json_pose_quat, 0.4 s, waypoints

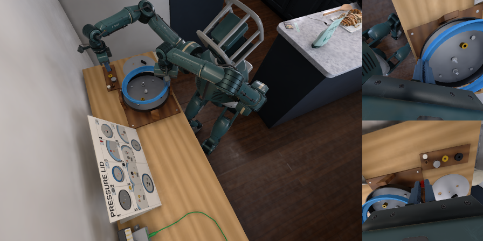R 414 -483 182, 0 0 -100, -41 -91 0, 11. L 274 -168 184, 0 0 -100, 58 -82 0, 4. Base. Camera 685 273 901, -37 -30 -88, -67 74 3
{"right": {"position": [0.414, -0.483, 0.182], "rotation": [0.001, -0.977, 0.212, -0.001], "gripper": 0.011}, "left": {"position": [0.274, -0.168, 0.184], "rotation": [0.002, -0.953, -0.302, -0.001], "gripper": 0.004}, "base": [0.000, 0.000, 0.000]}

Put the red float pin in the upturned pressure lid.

{"right": {"gripper": 0.000}, "left": {"position": [0.281, -0.168, 0.164], "rotation": [0.000, -0.953, -0.302, -0.001], "gripper": 0.000}}
